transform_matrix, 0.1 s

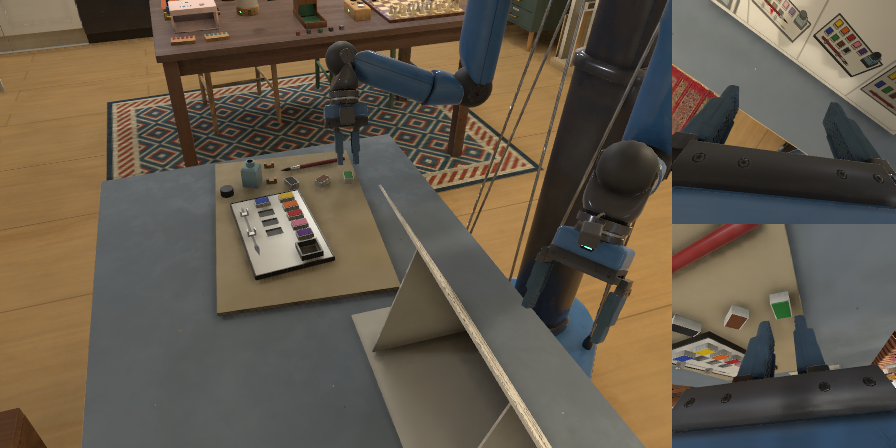R 412 -251 880, 22 45 -87, -90 44 0, 25. L 435 353 929, 47 18 -87, 17 -98 -11, 94. Base. Camera 981 619 1505, -41 -67 -62, -85 53 -1
right matrix: -0.379 -0.899 0.221 0.412 -0.779 0.438 0.448 -0.251 -0.500 -0.003 -0.866 0.880; gripper: 0.025
left matrix: 0.867 0.174 0.466 0.435 0.100 -0.979 0.179 0.353 0.487 -0.108 -0.866 0.929; gripper: 0.094
base: 0.000 0.000 0.000

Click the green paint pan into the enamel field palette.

right matrix: -0.379 -0.899 0.220 0.415 -0.780 0.439 0.447 -0.245 -0.498 -0.002 -0.867 0.861; gripper: 0.035
